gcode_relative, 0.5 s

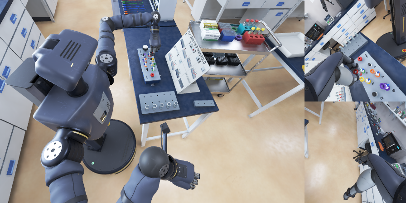R 484 -201 1109, 0 0 -100, 100 0 0, 96, tips 15 -12 123, 21 106 124, 4 106 125, -13 107 122, -28 104 102. L 266 551 980, 0 0 -100, -28 96 0, 4, tips 15 -36 124, 24 -56 126, 6 -56 125, -10 -43 56, -22 -42 51. Base. Camera 349 -263 1663, -1 51 -86, 98 17 9

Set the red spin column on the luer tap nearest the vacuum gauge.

T2 G91 G1 X-24.6 Y97.2 Z-22.7 A-0.2 B-0.3 C23.9 S0.0
